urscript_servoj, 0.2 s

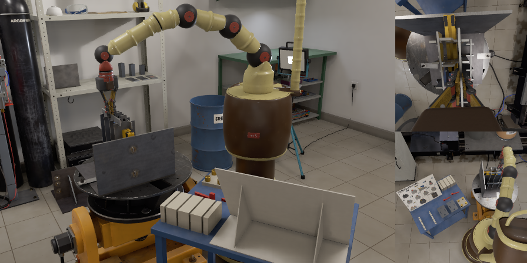R joints 58 47 18 52 0 63 -105, 442 -656 929, -1 1 -100, 73 -68 -1, 4. Torso joints 225. Base. Camera 1953 131 1439, -91 -22 -34, -23 97 -1
servoj([1.0108, 0.8274, 0.3117, 0.9058, -0.0022, 1.1050, -1.8260])
rq_move(246)
set_torso([0.225])
set_base([0.000, 0.000, 0.0000])

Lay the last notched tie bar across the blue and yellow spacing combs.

servoj([1.0110, 0.8299, 0.3158, 0.9076, -0.0021, 1.0960, -1.8262])
rq_move(255)
set_base([0.000, 0.000, -0.0002])
